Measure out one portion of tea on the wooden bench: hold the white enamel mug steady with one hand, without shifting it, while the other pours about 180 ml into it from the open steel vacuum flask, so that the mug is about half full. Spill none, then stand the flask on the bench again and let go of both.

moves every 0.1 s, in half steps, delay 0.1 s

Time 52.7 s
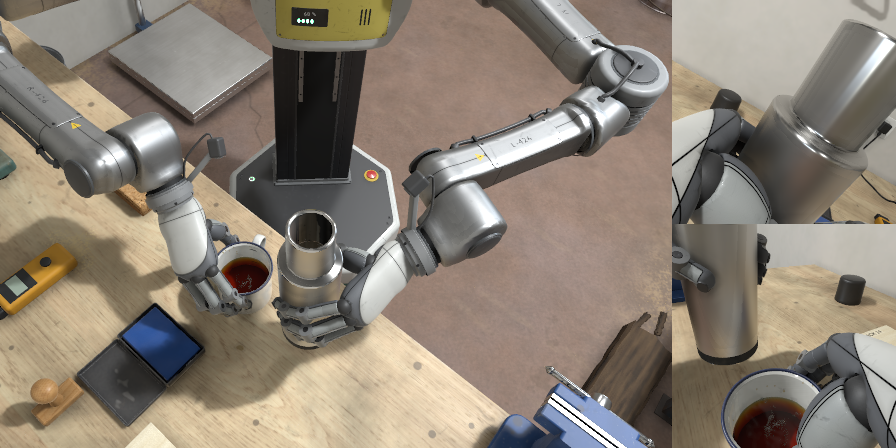C557 R477688345550587503506500400075t511505634i525597636m507596635r489592631e379629416 L498662328413542523526500597052t513484633i526419634m507414635r490408631e614640402

Rt499511500i499495500 L503538505t499454486e492522498
Rt499510500m500498500 L503526505t499454486e492520498
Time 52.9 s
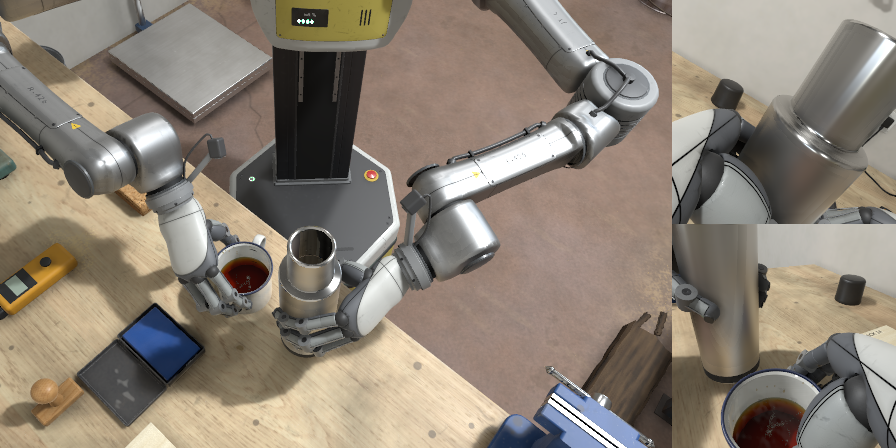C557 R477688345550587503506500400075t511505634i525596635m507596635r489592631e379629416 L498669328412542524526500596052t513484633i526419634m507414635r490408631e614645402

Rt499509500 L501516504t499454486e492516498
Rt499509501 L501510504t499454486e494510498
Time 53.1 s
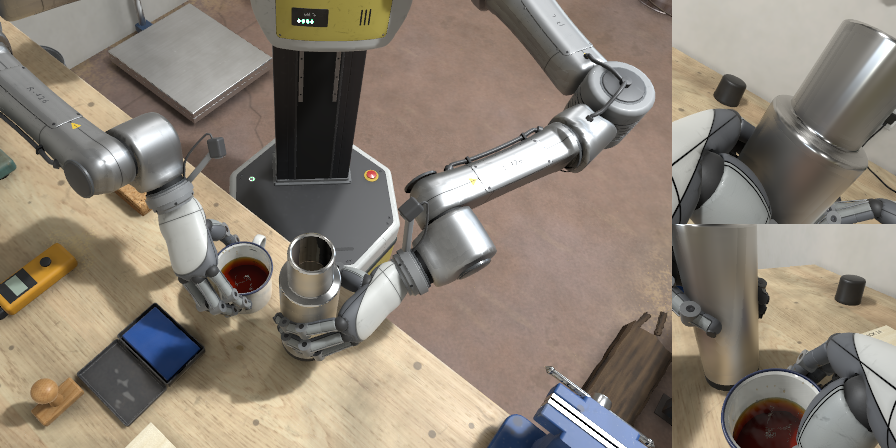C557 R477688345550587503506500400075t511505634i525597635m507596635r489592631e379629416 L498672328412542524526500596052t513484633i526419634m507414635r490408631e614646402

Rt499509501 Lt499454486e496504499
Rt499510500m500497500 L503502505501500498500t499455486
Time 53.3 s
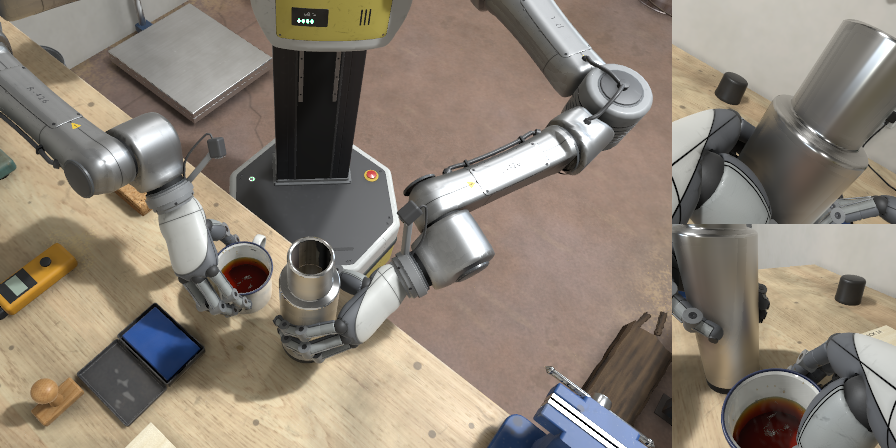C557 R477688345550587503506500400075t511505634i525597635m507596635r489592631e379629416 L498674328412542524526500597052t513484633i526419634m507414635r490408631e613647402

Rt499515500i499491501m500496500 Lt499455486
Rt500523498i499487500m500493499 Lt499455486
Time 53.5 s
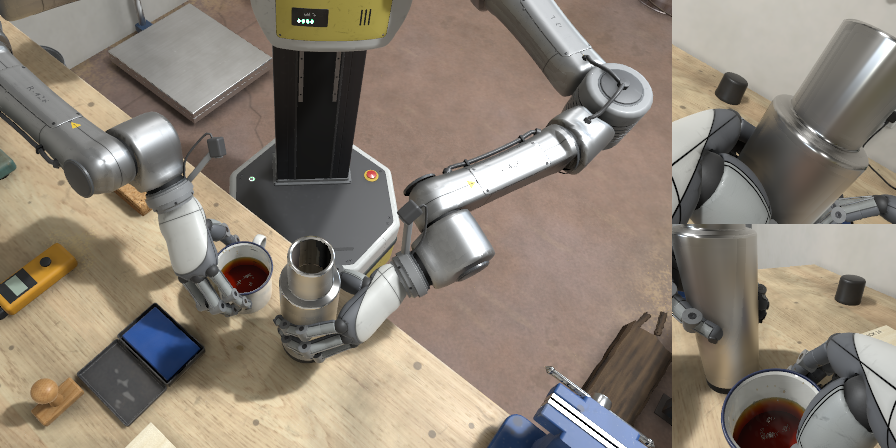C557 R477688345550587503506500400075t511505634i525597635m507596635r489592631e379629416 L498674328413542524526500597051t513484633i526419634m508414635r490408631e613647402

Rt500523498i499486500 Lt499455486
Rt500523498 L501494504t499455486
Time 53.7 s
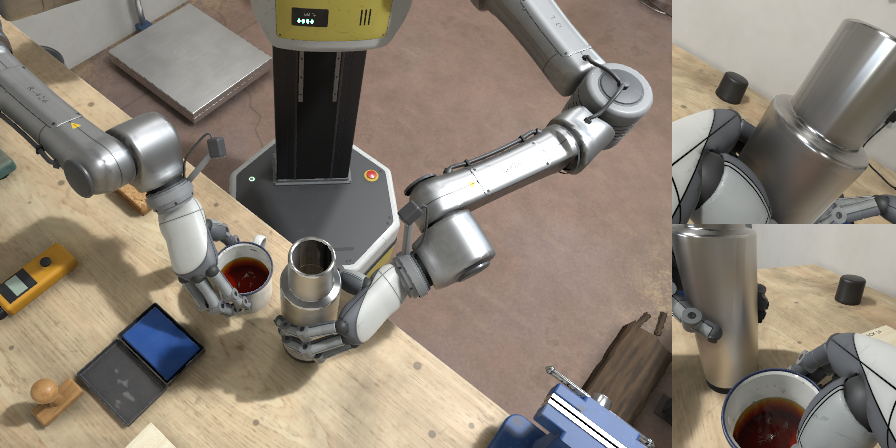C557 R477688345550587503506500400074t511506634i525597636m506596635r489592631e379629416 L498674328413542524526500597051t513484633i526419634m508414635r490408631e613647402

Rt500523498i499486500 Lt499455486
Rt500523498 Lt499455486
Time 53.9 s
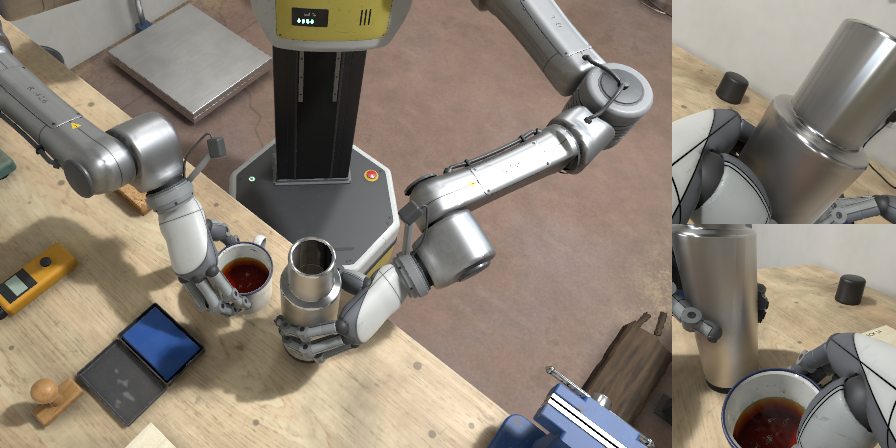C557 R477688345550587503506501400074t511506634i525597636m506596635r489592631e379629416 L498674328413542524526499597051t513484633i526419634m508414635r490408631e613647402

Rt500523498 Lt499455486m499514496
Rt500523498 Lt499455486
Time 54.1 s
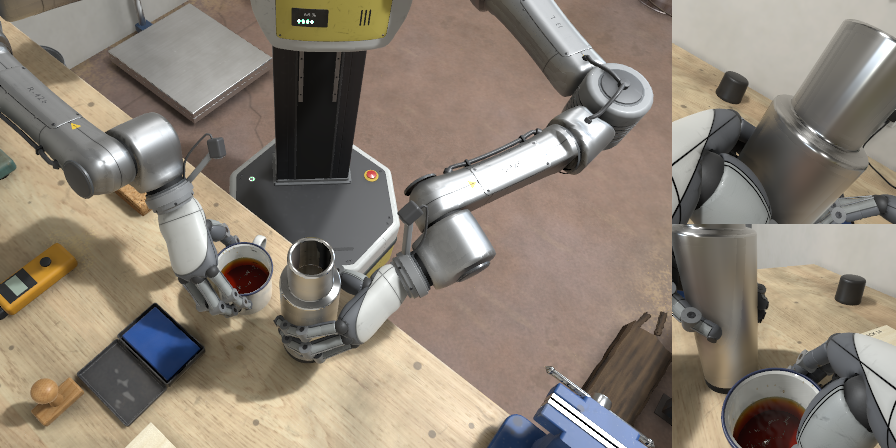C557 R477688345550587503506501400074t511506634i525597636m506596635r489592631e379629416 L498674328413542524526499597051t513484633i526419634m507414635r490408631e613647402

Rt500522498 Lt499455486
Rt499523498 L503494505t499455486
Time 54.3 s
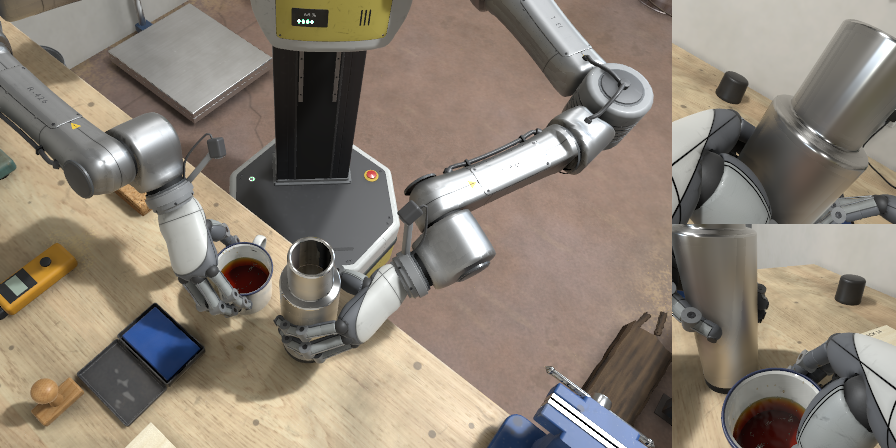C557 R477688345550587503506501400074t511506634i525597636m506596635r489592631e379629416 L498674328413542524526499596051t513484633i526419634m507414635r490408631e613647402

Rt499523498 Lt500455486
Rt499523498 Lt500455486
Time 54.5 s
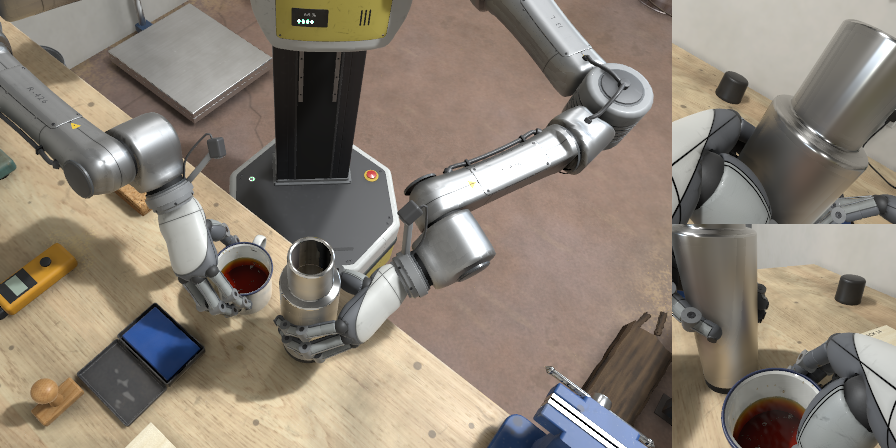C557 R477688345550587503506501400074t511506634i525597636m506596635r489592631e379629416 L498674328413542524526499596051t513484633i526419634m507414635r490408631e613647402

Rt499523498 Lt500455486
Rt499523498 Lt500455486
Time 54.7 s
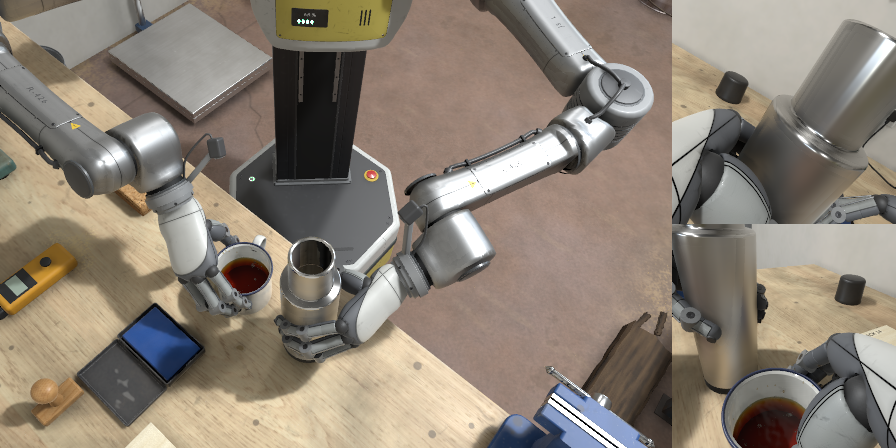C557 R477688345550587503506501400074t511506634i525597636m506596635r489592631e379629416 L498674328413542524526499597051t513484633i526419634m507414635r490408631e614647402

Rt499523498 Lt500455486
Rt499523498 Lt500455486
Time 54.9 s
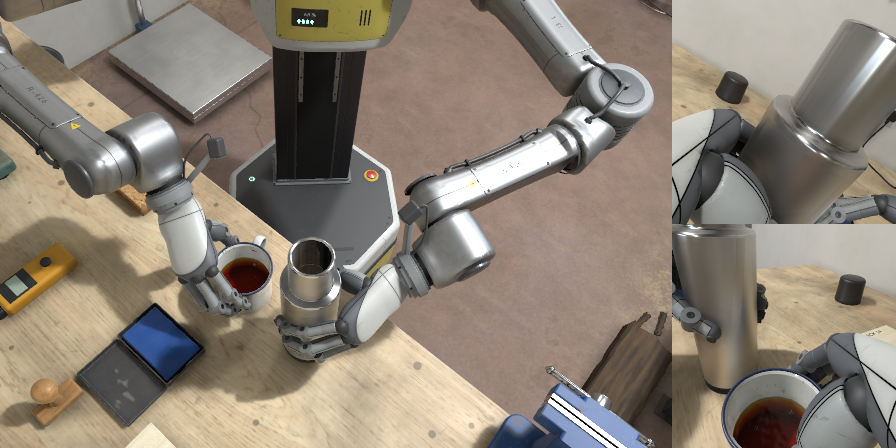C557 R477688345550587503506501400074t511506634i525597636m506596635r489592631e379629416 L498674328413542524526499597051t513484633i526419634m507414635r490408631e614647402

Rt499523498 Lt500455486
Rt499518499i499489500m500494500 L500498506500500500500t499463490i498517497m499511497r500507499
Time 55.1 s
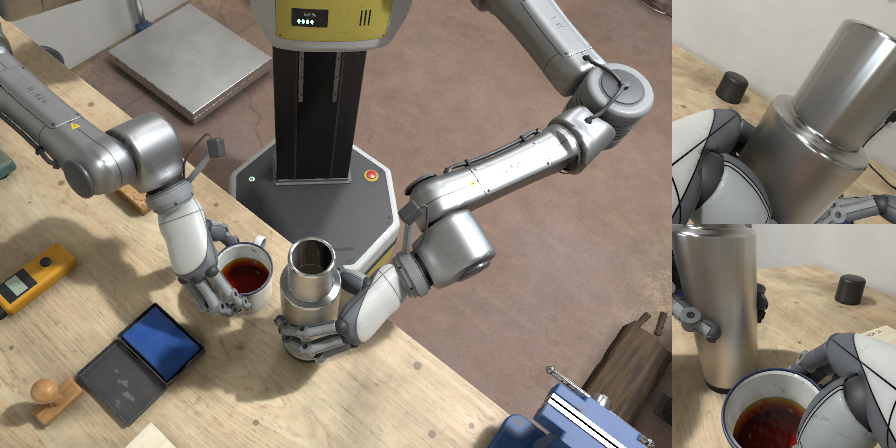C557 R477688345550587503506501400074t511506634i525597636m506596635r489592631e379629416 L498674328413542524526499597051t513484633i526419634m507414635r490408631e614647402

Rt500507500i500496500m500498500 Lt499485498i499506499m500504499r500503500
Rt500499500i500501500m500501500 Lt500501500i500500501m500499500r500499500
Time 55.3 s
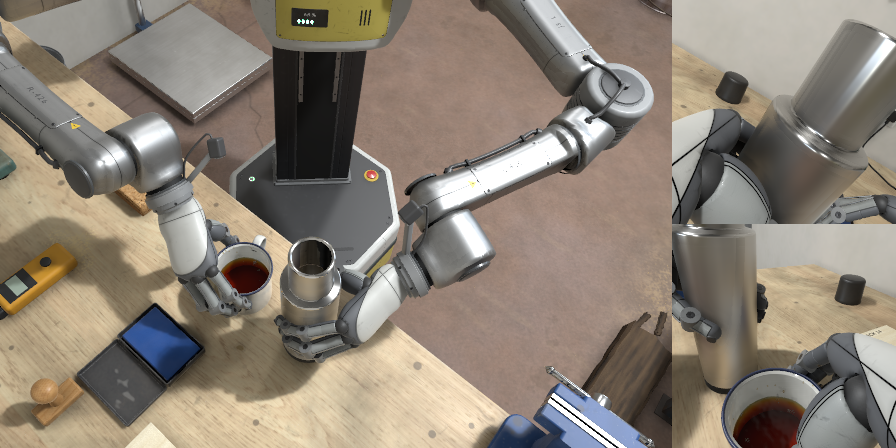C557 R477688345550587503506501400074t511506634i525597635m506596635r489592631e379629416 L498674328412542524526499597052t513484633i526419634m507414635r490408631e614647402

Rr500501500 Li501500500
Rm500501500r500502500 Li501500500m500499500r500499500
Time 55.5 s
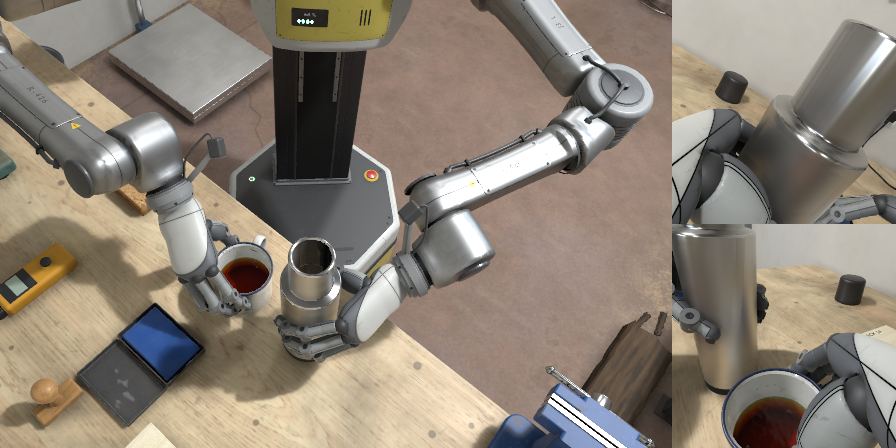C557 R477688345550587503506500400076t511505634i525598635m506597635r489592631e379629416 L498674328412542524526499596054t513486633i525418635m507414635r490408631e614647402

Rt500499500i500501500m500501500 Lt500499500i500500499m500499500r500499500
Rt500498500i500502500m500503500r500503500 Lt500501500i500498500m500497500r500497500
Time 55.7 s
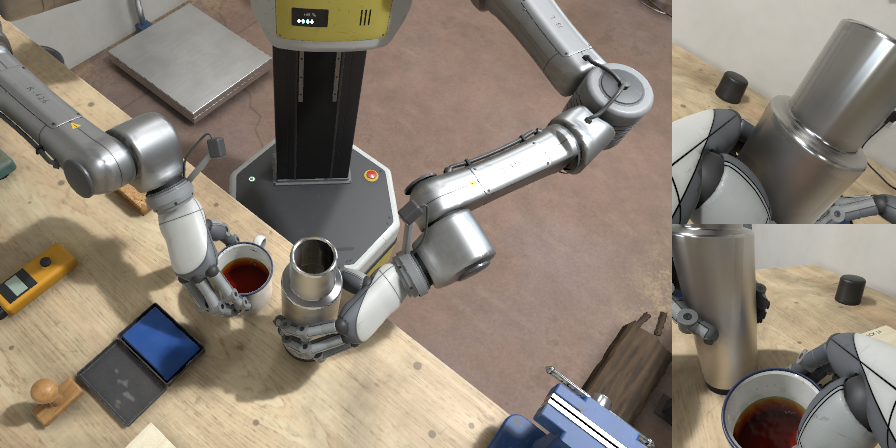C557 R477688345550587503506500400078t511504634i525599635m506598635r489593631e379629416 L498674328412542524526499596056t512487633i526417635m507413635r490407631e614647402

Rt499493500i500506500m500506500r500508500 Lt499505500i499492500m500494500r500494500
Rt499491500i500509500m500508500r500513500 Lt499508500i499487500m500491500r500491500
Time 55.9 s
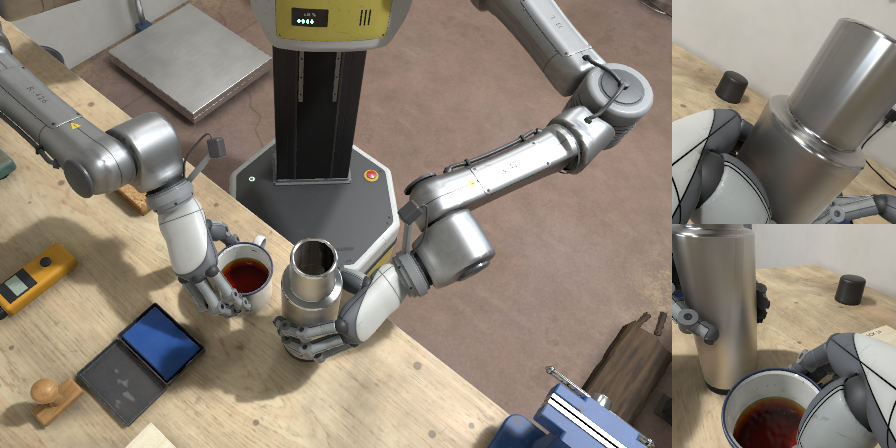C557 R477688345550587503506500400080t511504634i525600635m506599635r489594631e379629416 L498674328413542524526499596057t513487633i526416634m507412635r490406631e613647402

Rt498490500i500510500m500510500r500512500 Lt499509500i498483500m499490500r499490500
Rt499492499i500507499m500509500r500510500 Lt499509500i499488500m499489500r499491500
